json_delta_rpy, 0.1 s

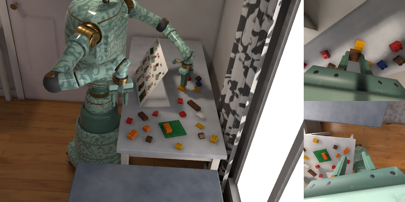R 303 -399 310, 0 0 -100, -81 -59 0, 45. L 481 261 69, -1 0 -100, 30 95 0, 30. Base. Camera 774 -1557 1265, -21 77 -60, 95 31 7

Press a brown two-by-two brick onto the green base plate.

{"left": {"position": {"x": 9.4, "y": -21.4, "z": 1.6}, "rotation": {"roll": 0.0, "pitch": 0.2, "yaw": -3.1}, "grip": 0.18}}
